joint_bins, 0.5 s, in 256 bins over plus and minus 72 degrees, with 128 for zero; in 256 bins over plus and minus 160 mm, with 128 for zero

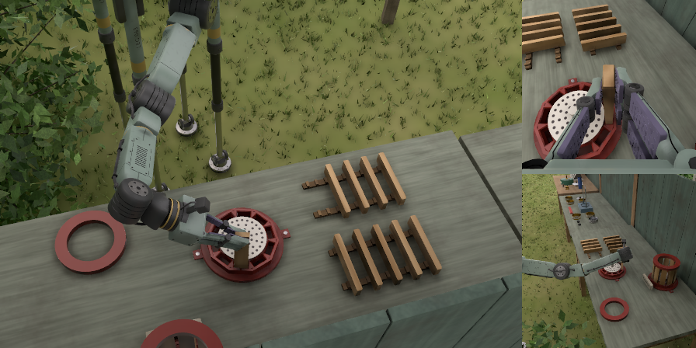R joints 53 83 -36 36 97 -96 112, 872 -304 958, 51 68 -53, 79 -61 -1, 13. Torso joints 577. Base. Camera 1361 -658 2058, -44 37 -82, 59 81 5

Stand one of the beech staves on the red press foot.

128 126 128 127 127 128 126 0 128 128 128 128
